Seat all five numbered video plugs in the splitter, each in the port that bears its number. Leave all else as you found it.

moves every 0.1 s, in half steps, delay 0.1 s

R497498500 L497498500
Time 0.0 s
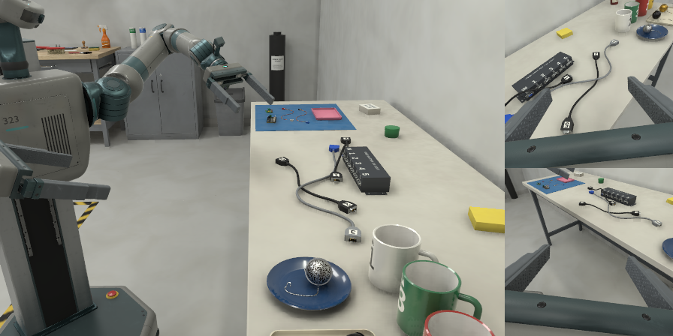C522 R424573424557542571571517432128e327605381 L501572549561549437428500430128e415534663

R497494500 L497492500
R497480500e500482500 L497480500e503482500
R497462500e502464501 L497462500e503466500
R497446500e503450500 L497446500e503450500
R497440500e504446498 L496438502e501446498
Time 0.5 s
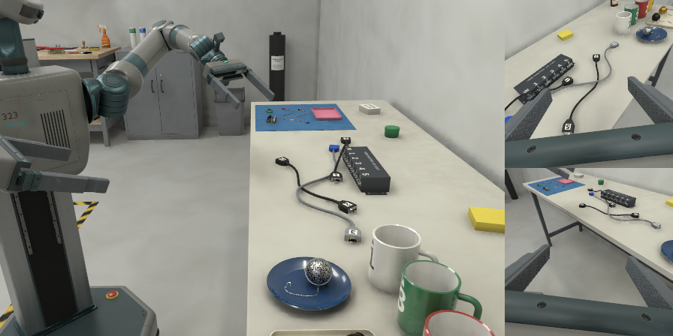C522 R424567424557542571571517432128e327600381 L501566549561549437428500430128e415528663

R497442500e503446500 L497440500e501446498
R497446500e503448500 L497446500e503448500
R497450500e500452500 L497450500e504450498
R497454500e499456502 L497454500e504454501
R497466500e496464502 L497464500e507464501
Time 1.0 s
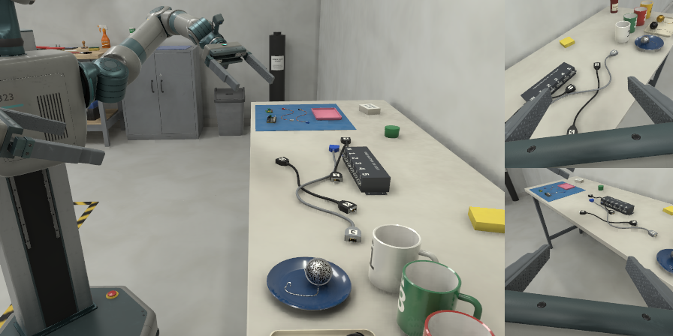C522 R424555424557542571571517432128e327588381 L501554549561549438428500430128e415516663

L497480500e507480501
R497494500
hold
hold
hold
L530524514505486504462
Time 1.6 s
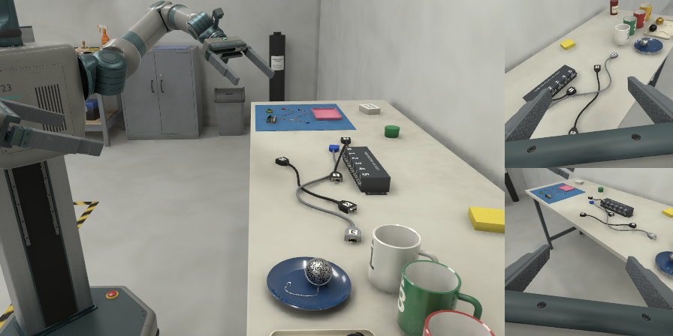C522 R424553424557542571571517432128e326585381 L501552549561549438429500430128e415514663

L563554528510470510500e574524488
L590580535513456516500e609534477
L601588538513448519500e626542466
L603592538512444523500e636548453
L603590535511440524500
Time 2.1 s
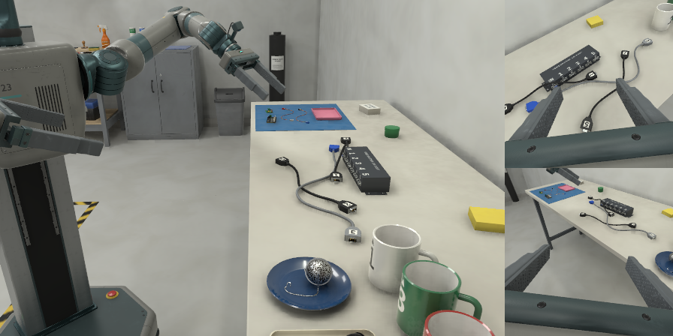C522 R424553424557542570571517432128e326585381 L520569555570562463453500412090e437521657

L603592532510434526500
L599592527510430529500
L593588516505428532500
L583584508501426534500
L574576498498424534500
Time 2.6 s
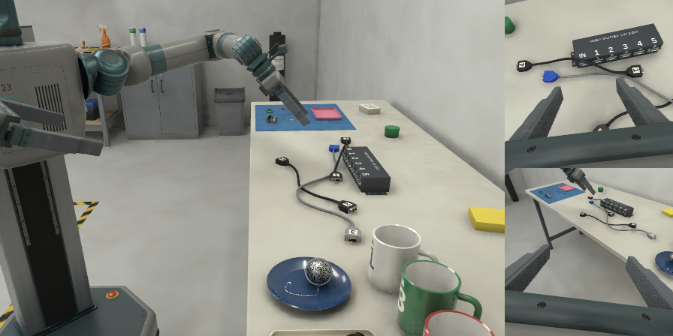C522 R424553424557542570571517432128e326585381 L545591560559581505511499401090e469544637

L563570486495422535500
L552562470489420535500
L545554454485416534500e576570340
L533544437479414532500e564526348
L525532422474414528500e554488364
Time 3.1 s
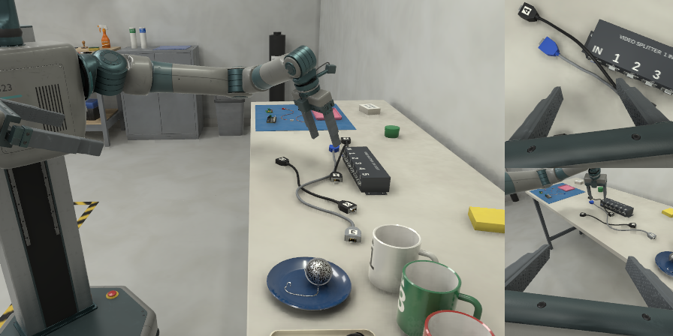C522 R424553424557542570571517432128e326585381 L556604553526594522564500423090e489566603

L513520408470414524500e542464385
L506512394466414519500e532462400
L497510392466420513500e523480418
L491518397470430509500e509510438
L488520423476450504500e505520463
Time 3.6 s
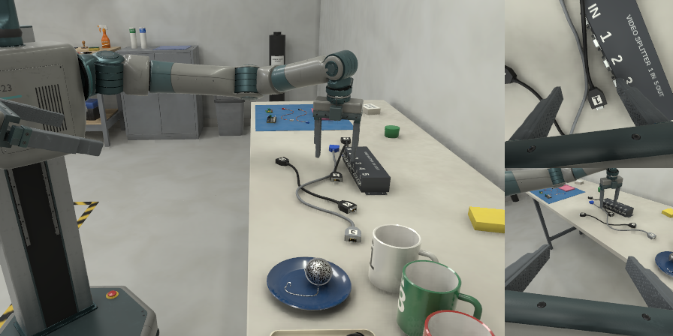C522 R424553423557542570571517432128e326585381 L557610528500600504598501481090e495562582

L491514457
L495506483494492501500
L498504493
hold
hold
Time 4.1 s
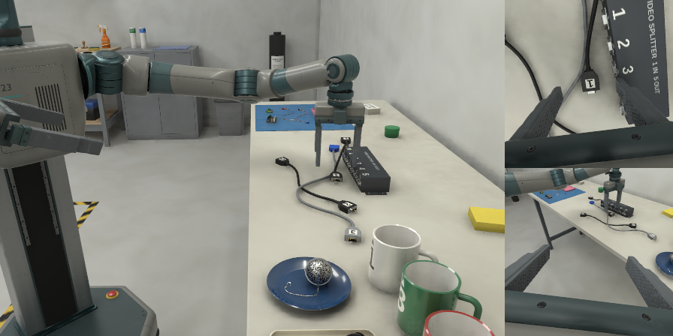C522 R424553424557542571572517432128e326585381 L557611526500600501599500490089e495563581

L495498496500504500460
L495496493500504500460
L496510486499502502465
L498526477499502502500
L499540479
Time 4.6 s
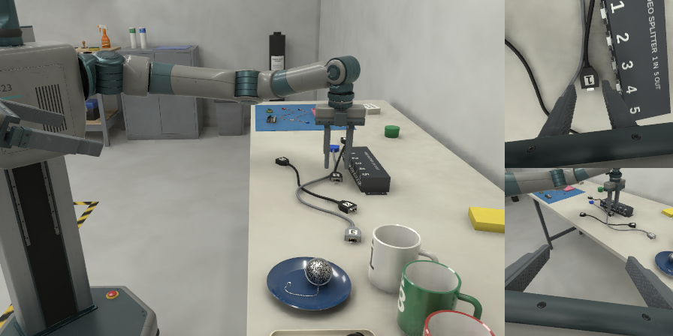C522 R424553424557542571571517432128e326585381 L557614522499600500599501488043e495564579

L499542486
L499534494
L498526499
L499514504
L498506509
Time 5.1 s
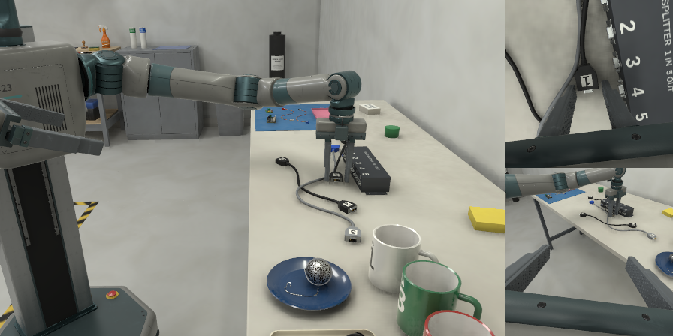C522 R424553424557542571572517432128e326585381 L557621521499600500599501488043e495568577

L498500519
L498498524
L499498520
hold
hold
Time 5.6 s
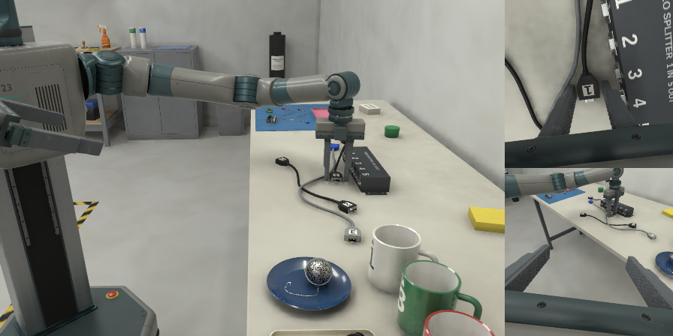C522 R424553424557542571571517432128e326585381 L558621525499600500599501488043e495568581

L497496500501500498460
L497496500501500498460
L497498500500500500460
hold
L497498500
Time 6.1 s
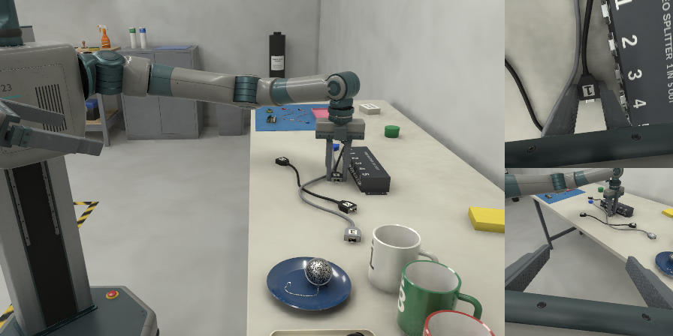C522 R424553424557542571571517432128e326585381 L558621525500600500599501488033e495568580

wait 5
L494496501
hold
hold
hold
L484494513500480500500
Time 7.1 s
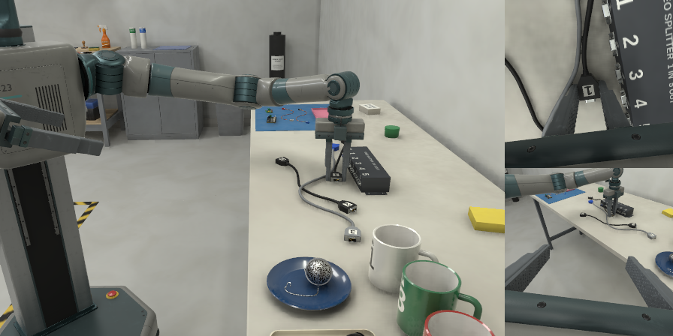C522 R424553424557542571571517432128e326585381 L557621525499600500599501488033e495568581

L471492526498458499500
L464492541498436499500
L465494549500422500500
L470496550502414501500
L474498548502412501500e486498546
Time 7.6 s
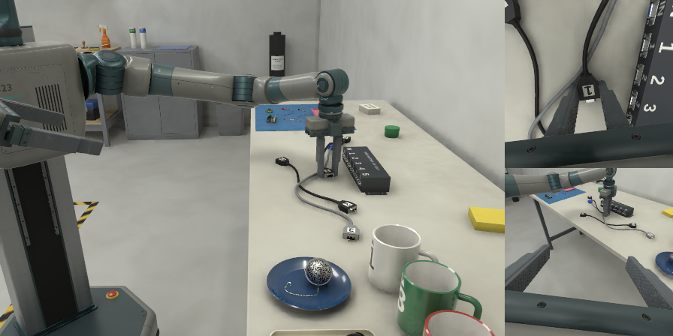C522 R424553424557542571572517432128e326585381 L551621534501600500593499536033e492569593

L478496546500412500500
L484496549500412500500
L491492546499412502500
L499488543499412502500
L511482540500412500500
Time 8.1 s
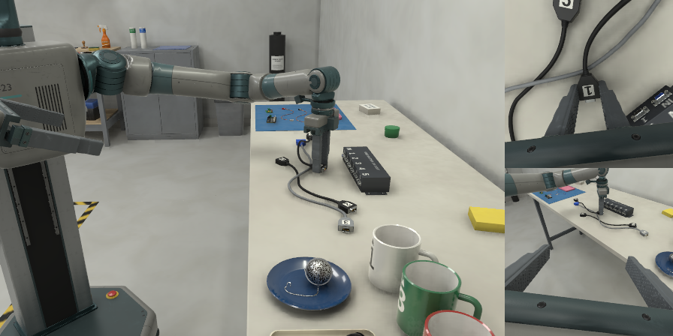C522 R424553424557542571571517432128e326585381 L549620544500600500548500588033e489568603

L524480537502416501500
L544482531502432501500
L558488521500452500500
L556496510501474498500
L544500503
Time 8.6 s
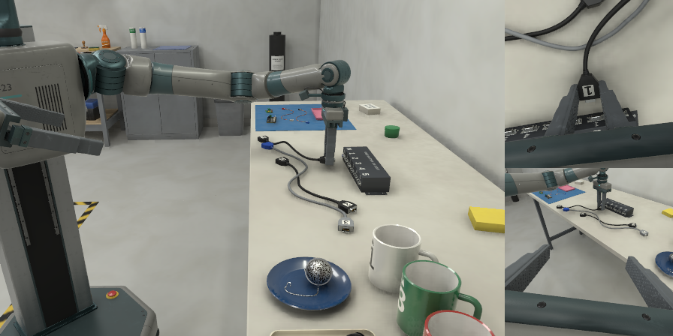C522 R424553424557542570571517432128e326585381 L560618550498600500500500600033e491567598

L524500499
hold
L500496500
hold
R497498500
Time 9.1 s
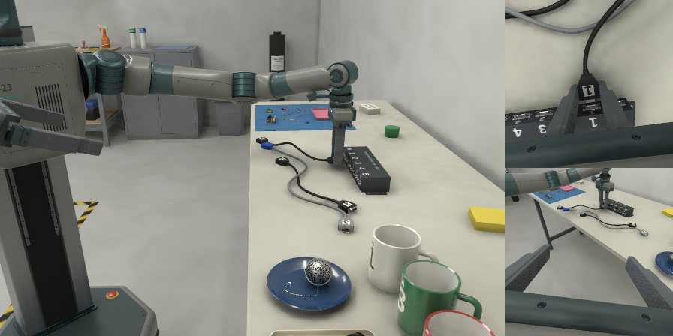C522 R424553424557542571571517432128e326585381 L562618550500600500500500600033e492567594

hold
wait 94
L500498500498498499500
hold
L504498501
L504498501
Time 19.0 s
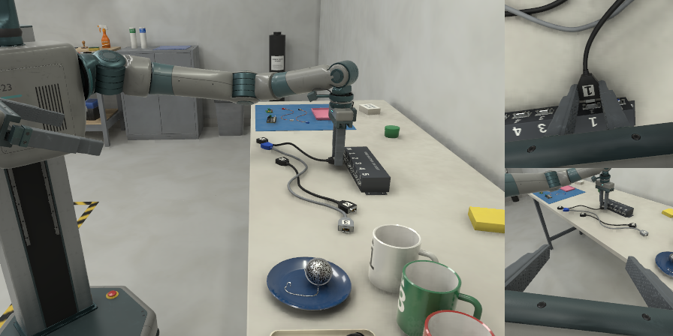C522 R424553424557542571571517432128e326585381 L563618550500600500500500600033e492567594

L507498501
L508496499
L513496500
L516496500
L518498500
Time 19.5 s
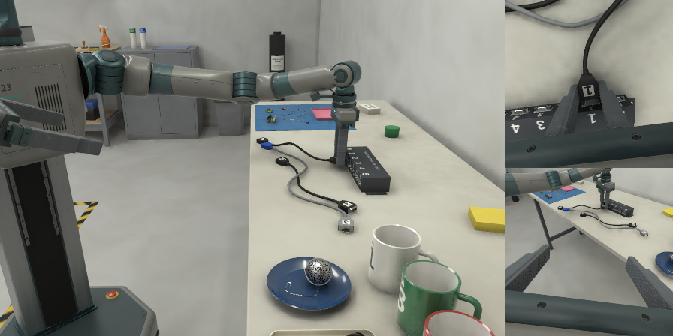C522 R424553424557542571571517432128e326585381 L565618550498600500500500600033e493567591

L518498500
L518498500
hold
L513498500
L507498501
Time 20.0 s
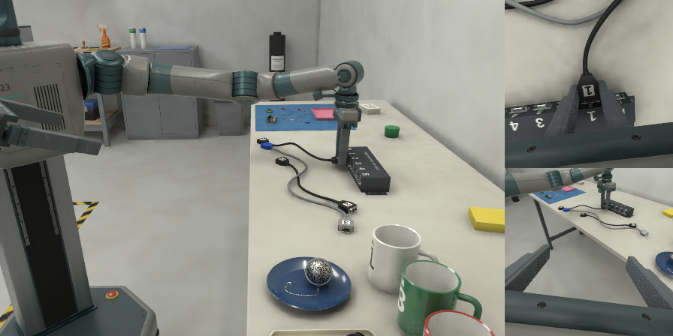C522 R424553423557542571572517432128e326585381 L565618550498600500500500600033e493566589

L502498501
L494498501
hold
hold
L496496499
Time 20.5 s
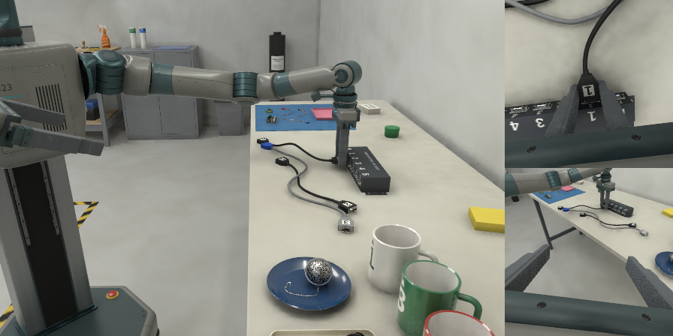C522 R425553424557542570571517432128e326585381 L565618550500600500500500600033e492567592

hold
hold
hold
L496496499500500500511
hold
hold
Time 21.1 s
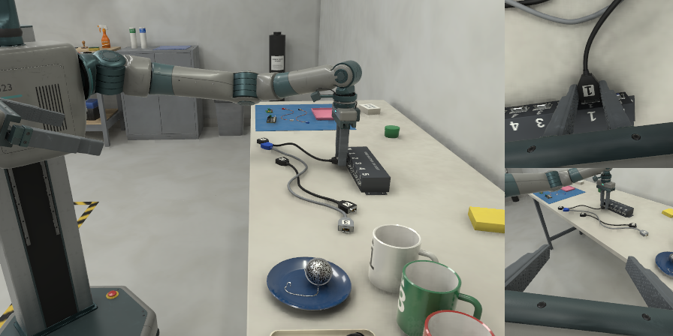C522 R424553424557542571571517432128e326585381 L565618550500600500500500600044e492567592

L497498500
L497482500
L497454500
L500428497498510499500
L502420491500526500500
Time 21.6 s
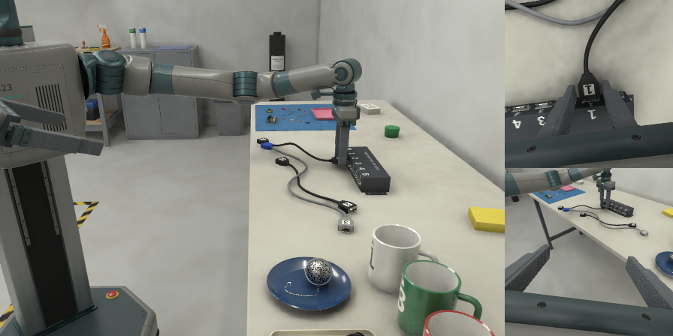C522 R424553424557542571571517432128e326585381 L565612550500600500501500600044e493564591

L507432482500548500500
L514452473502572501500
L518468468502588501500e514464442
L521474465502594501500e513460436
L519474467502596501536
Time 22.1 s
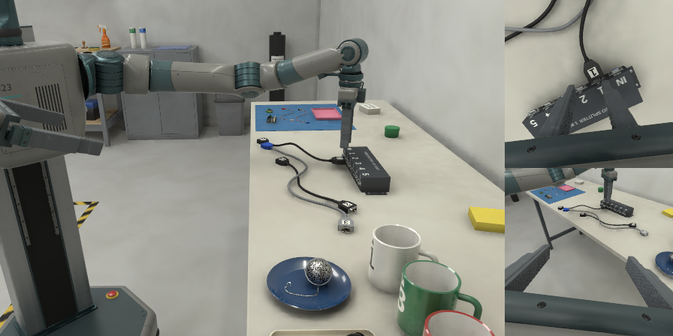C522 R424553424557542571571517432128e326585381 L569602545499600500547501588044e496556581

L516472467504596501500
L516474467506596502500
L516474467509596502500
L516474467512596502500
L516474467514596499500
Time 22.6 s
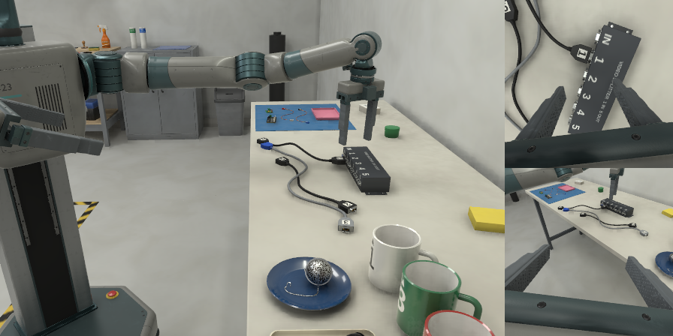C522 R424553424557542570571517432128e326585381 L573596537498600505595501531080e497547564

L517476470518594497500
L517476473523592493500
L516476471530590488500
L517478470534588481500
L517480470534584474500e502524545
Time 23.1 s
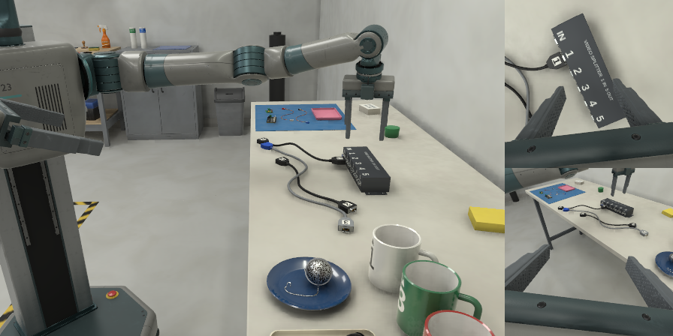C522 R424553424557542571571517432128e326585381 L578591530511597520591498458080e497545558

L516482471532578467500e503526567
L514482470530574460500e498526578
L512482466525570453500e496528584
L510482462522568448500e491528591
L508480458515566440500e485526601
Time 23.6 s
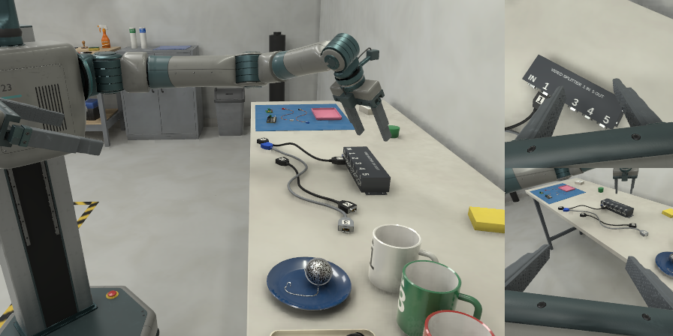C522 R424553424557542571572517432128e326585381 L583587522559578522544492410080e497551577

L503480456509566435500e477532610
L498480452501566432500e472532611
L492478450494568431500
L486476445487570433500
L476478444482572439500
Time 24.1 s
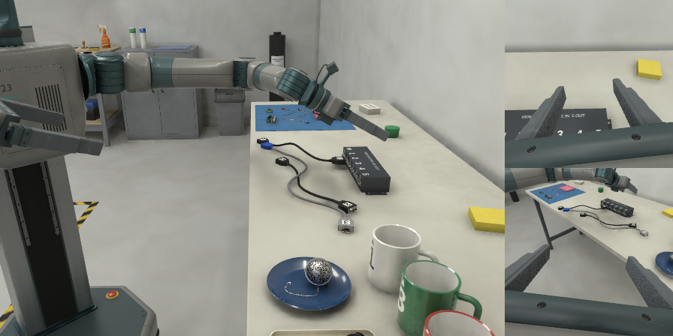C522 R424553424557542571572517432128e326585381 L583583512591540488493486401080e490557603

L470480445482570452500
L466484447483570463500
L465488451489568476500
L464496458497564487500
L465496461502560494500
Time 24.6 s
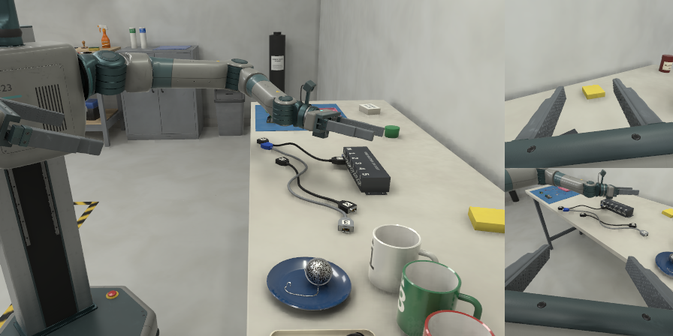C522 R424553424557542571571517432128e326585381 L576580499577507437439485422080e483561617

L467498465508554499500
L471506472513542503500
L475508477516532505500
L477508481519526505500
L477508481521526506500e514468480
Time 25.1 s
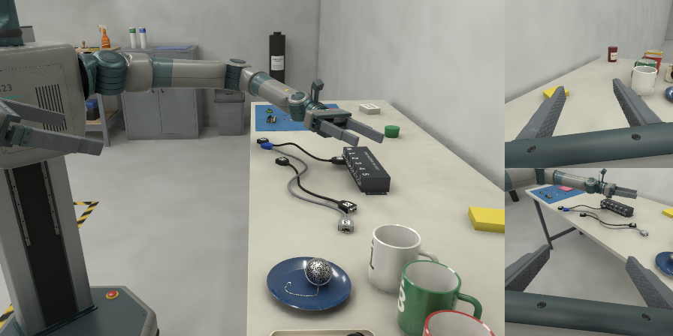C522 R424553424557542571571517432128e326585381 L569582492551515415415490448080e484558617

L477508484521524506500e515472479
L475518483525520507500e516474474
L475526480531514510500e520464470
L475534480535508511500e519464464
L475536480540506512500
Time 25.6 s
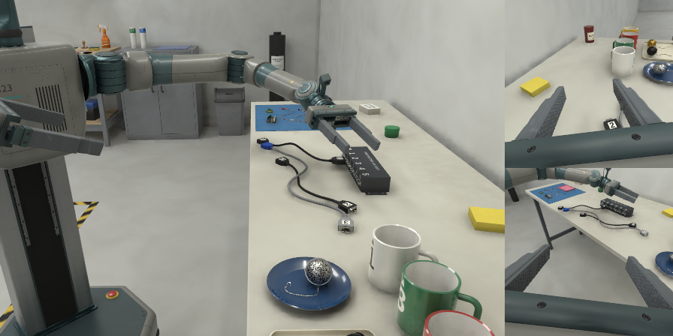C522 R424553424557542570571517432128e326585381 L564587488535534413408494461080e487551612

L475538483541504510500
L473548483547496515500
L471562482553486520500e528456425
L471568482556478523500e530458409
L473570483557472525500e530462393
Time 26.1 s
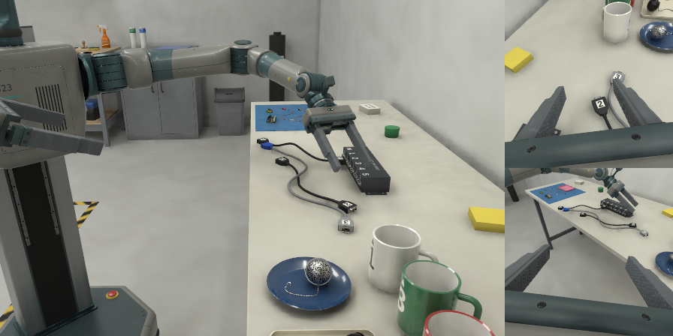C522 R424553424557542571571517432128e326585381 L557600483531570436411498455080e492541599

L473564486552470524500e528464383
L479544491536478519500
hold
hold
hold
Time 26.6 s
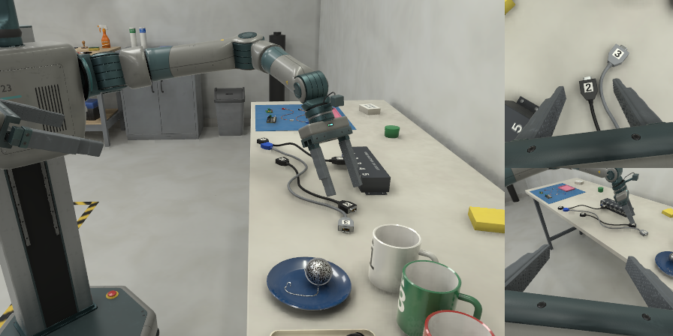C522 R424553424557542571572517432128e326585381 L554609481528587459418500443080e495536584

L496498502
L496500502504500501460
L492510509520500514460
L486518517538500526460
L482524522551500536478
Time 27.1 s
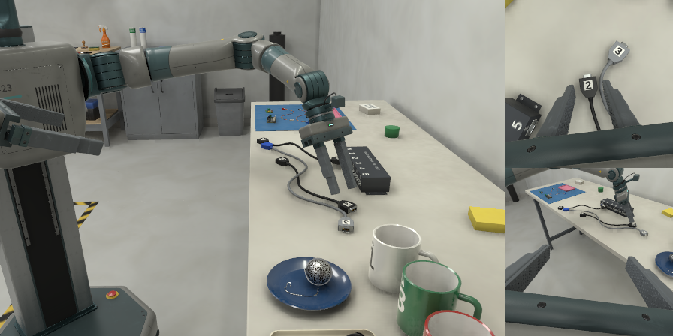C522 R424553424557542570571517432128e326585381 L554611483524591466418500443025e496535577

L478526524554498539500
L481526520546498532500
L483528515532500524500
L490528510
L495526506507500503500
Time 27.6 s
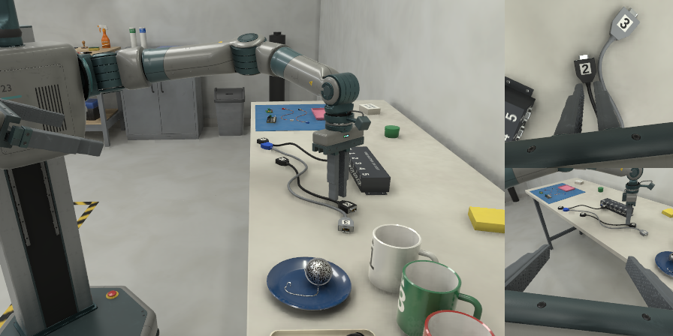C522 R424553423557542571572517432128e326585381 L550618487500600499418499442018e496537553

L496520505
L499514502501500498495
L500508497
L502502494500500500500
hold
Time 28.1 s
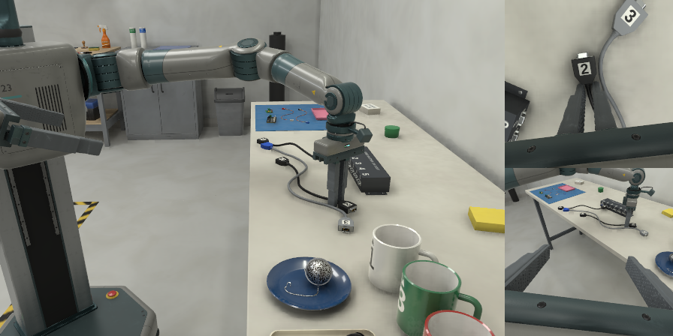C522 R424553424557542570571517432128e326585381 L551621487500600500418500442013e496539552

L501500496
hold
L498500499500500500487
hold
hold
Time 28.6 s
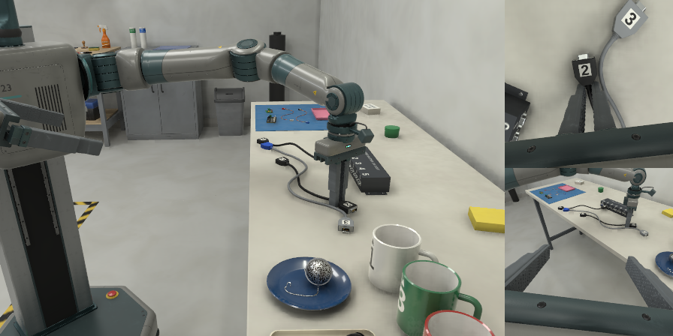C522 R424553424557542571571517432128e326585381 L551621486500600500418500442009e496539550

hold
hold
hold
R532516521511504512460 L496480502498502499500
R567536541523510526460 L492460504498504499500
R599554562533512539460 L475444508494518495500
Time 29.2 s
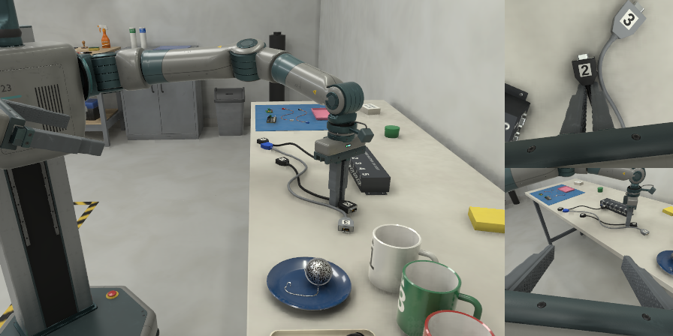C522 R432557428555541572567530432088e330586382 L550618486501600500417500444009e496538552

R610558571537514543460 L455448515489534494500
R614562575537516546460 L435456520485546493500e499470597
R615562578536516547485 L427468520481552495500e496482600
R616564576533516548500 L421476518480556496500
R616566576532514549500 L419482517480556496500
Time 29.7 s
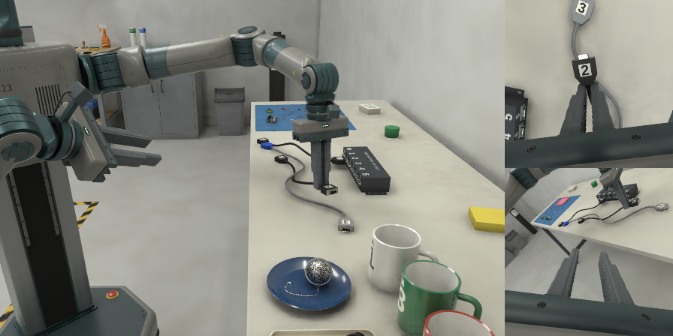C522 R456570443549539578544566439034e351590392 L538610490504599487403501474009e496531574

R616566576529514550500 L418486516480556499500
R615566578528514548500e603500573 L418488516479556501500
R613564579526516547500e602498580 L417488513480556502500
R611564582525514546500 L416488512480554502500
R605562583523514545500 L421488508483548505500
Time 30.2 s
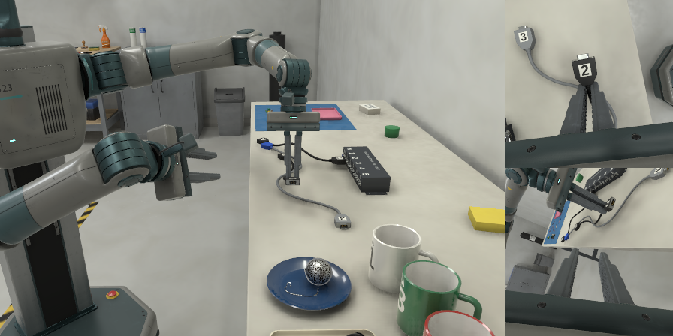C522 R483585461542538583509589455034e374589408 L520608493496596472402501517009e493535593

R597560581518512541500 L429490504485542506500
R576550572513510531500 L443490497488532506500
R555536560509506520500 L455490492492524504500
R528520536504504511500 L474490491495514503500
R510508516 L485494493
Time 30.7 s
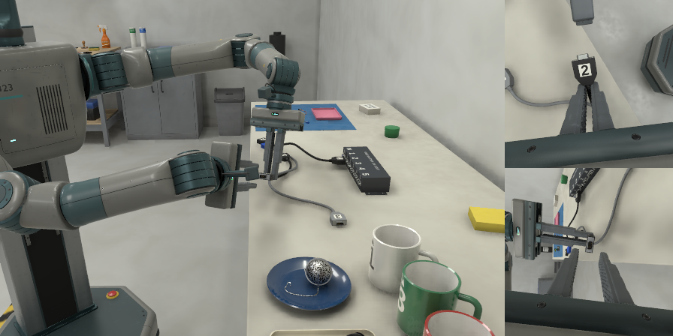C522 R500596476537537585485593466034e390585425 L508606493485593465409501541009e492538597

hold
L497498500
hold
hold
hold
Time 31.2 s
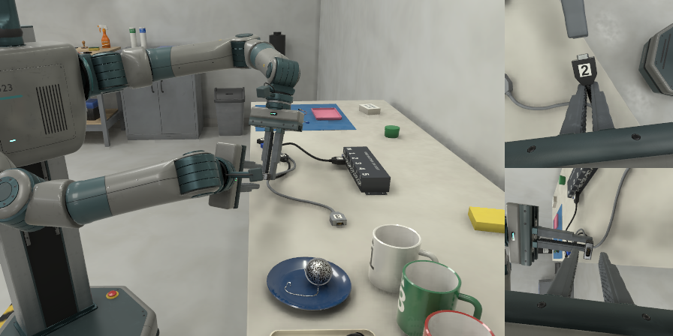C522 R500597476538538584485593465034e390585425 L508606493484592465409500541009e492538597

R494496501
R493494499
hold
hold
hold
R483482471 L527494504510482498500
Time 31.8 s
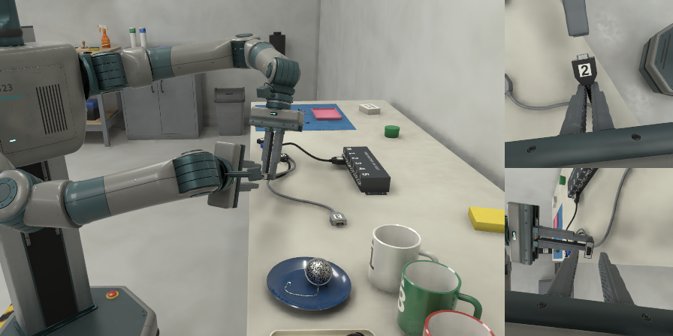C522 R500596476538538584485593465034e390585424 L508606493484592465409500541009e492538597

R470468439 L561490511518462494500e507476469
R461458412 L589488518526442493500e508468458
R458456406 L595486526529430493500e509466451
R458456406 L591488538531422497500
R456456408 L582492548528416500500
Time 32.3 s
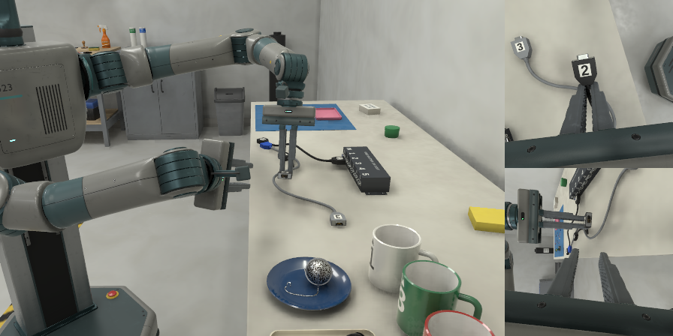C522 R492588458538538584485593465034e384581414 L526604497499598480400499498009e493532590

R458454406 L570494557523414503500
R458454406 L559498564520414504500
R460458413 L548498568516416505500
R464462424 L539500566515416507500e501492486
R469470436 L530502565509414508500e500492497
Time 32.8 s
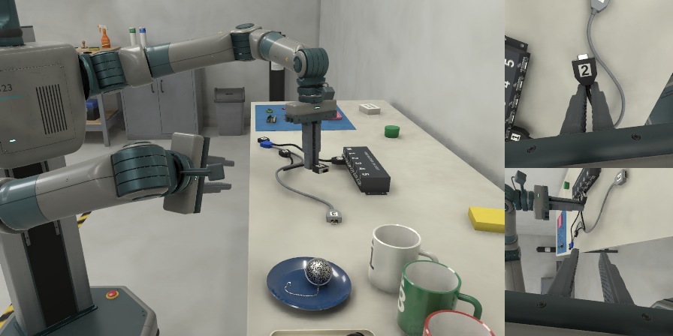C522 R484580439538538584485593465034e378574405 L539604510503600495419499441008e494530587

R477474453 L521506563508414506500
R484486472 L511514568505412504500
R492492491 L506520572503414503500
L504530581502414501500
L506538585502422501500
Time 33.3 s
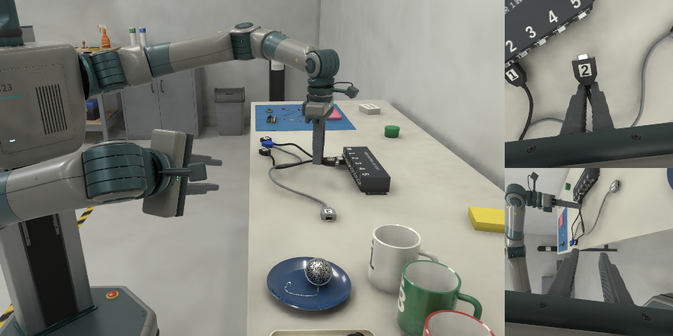C522 R481576431538538584485593465034e377570403 L544608525500600500476500403008e492531595

L515546579
L528546567500486500500
L537534543500506500500
L538518520500510500500
L525504505501508498500
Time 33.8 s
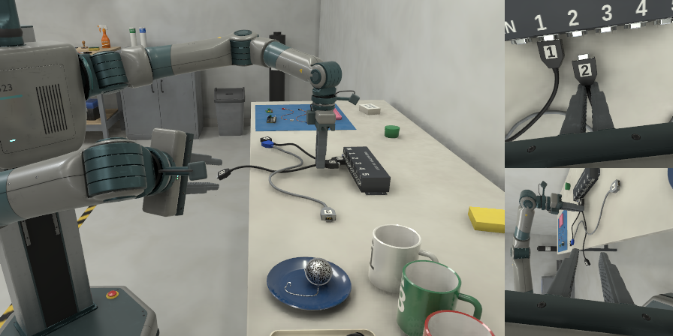C522 R481576431538538584485593465034e377570403 L551618540498600500499500400008e491536599

R494498501 L510498500500504497500
hold
hold
hold
L501496498500498500500
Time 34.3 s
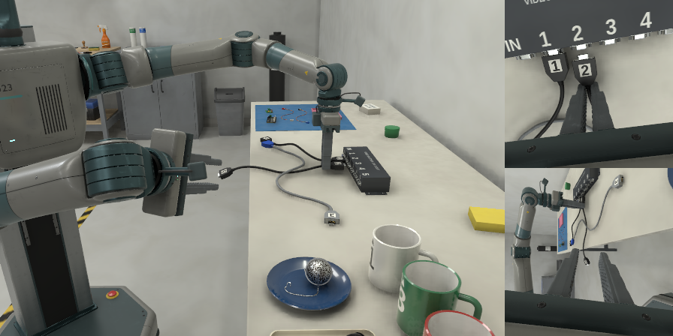C522 R481576431538538584485593465034e377570403 L552618540500600500498500400008e491537599

L504496498
L506496499
L507498501
L507498501
L510496500
